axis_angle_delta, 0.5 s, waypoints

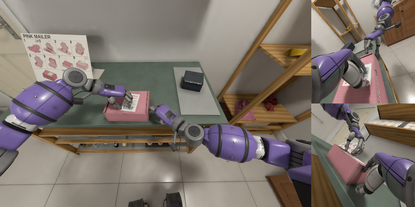R 469 -45 800, 55 39 -74, 61 42 67, 31, tips 15 14 125, 15 78 125, 6 43 74, -10 40 66. L 510 92 845, -4 -17 -98, -12 98 -17, 29, tips 14 -23 125, 21 -66 125, 4 -66 125, -12 -67 122. Base. Head -9 52. Camera 172 -10 1267, 61 -9 -78, -15 -99 0

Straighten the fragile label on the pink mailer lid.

right position: -0.1 -0.7 0.7; rotation: -0.19 0.40 0.90 0.4; gripper: 3.8; thumb: 0.0 -0.3 0.0; index: 0.2 0.9 0.1; middle: 0.0 0.0 0.0; ring: 0.0 0.0 0.0
left position: 2.9 -2.3 0.4; rotation: 0.96 0.19 0.20 8.0; gripper: 1.2; thumb: 0.6 -2.2 -0.5; index: 0.0 0.0 0.0; middle: 0.0 0.0 0.0
base: 0.0 0.0 0.0
